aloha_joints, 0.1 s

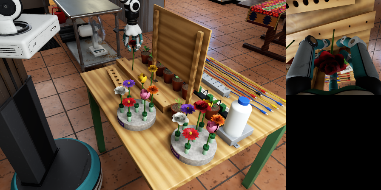R joints -40 50 90 0 40 -17, 514 377 1005, 0 0 -100, 55 83 0, 35, tips 0 -26 147, 24 -8 146, 15 21 146, -15 20 146, -25 -8 146. Torso joints 880. Base. Camera 669 -820 1578, -6 79 -61, 100 8 1
[-0.690, 0.878, 1.564, 0.006, 0.694, -0.302, 0.22, 0.000, -0.026, 0.147, 0.024, -0.008, 0.146, 0.015, 0.021, 0.146, -0.015, 0.020, 0.146, -0.025, -0.008, 0.146, 0.880, 0.000, 0.000, 0.000]

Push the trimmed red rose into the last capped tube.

[-0.690, 0.880, 1.563, 0.006, 0.694, -0.302, 0.10, 0.000, -0.021, 0.145, 0.017, -0.006, 0.144, 0.011, 0.015, 0.144, -0.010, 0.014, 0.144, -0.018, -0.006, 0.144, 0.880, 0.000, 0.000, 0.000]
